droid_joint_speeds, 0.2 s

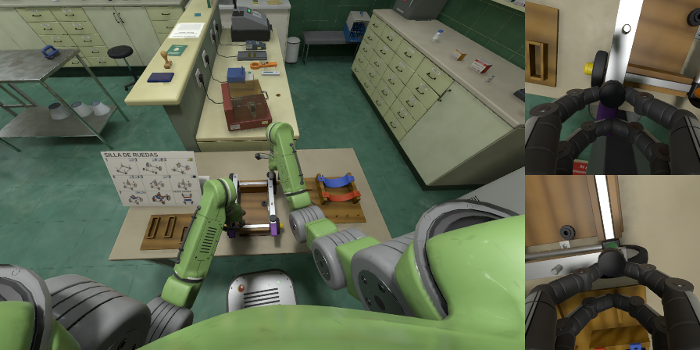R joints -8 21 10 87 106 163 128, 542 -133 145, 1 -1 -100, 97 -22 1, 15, tips 18 -15 145, 18 16 146, -18 5 141, -18 -4 141. L joints -26 -52 83 78 128 138 -113, 338 73 147, 0 0 -100, 7 -100 0, 19, tips 19 17 146, 18 -18 146, -18 -5 141, -18 5 141. Torso joints 810. Base. Head -8 56. Camera 104 -11 817, 55 -8 -83, -14 -99 0

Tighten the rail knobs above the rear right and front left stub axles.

[-0.01, 0.02, 0.00, -0.01, 0.02, 0.01, -0.01, 0.99, -0.005, -0.124, 0.077, 0.010, 0.167, 0.133, 0.000, 0.130, 0.088, 0.000, -0.129, 0.089, 0.00, 0.00, 0.00, 0.00, 0.00, 0.00, 0.00, 0.96, 0.003, 0.133, 0.085, -0.015, -0.170, 0.140, 0.000, -0.128, 0.092, 0.000, 0.129, 0.093, 0.000, 0.000, 0.000, 0.00, 0.00, 0.00]
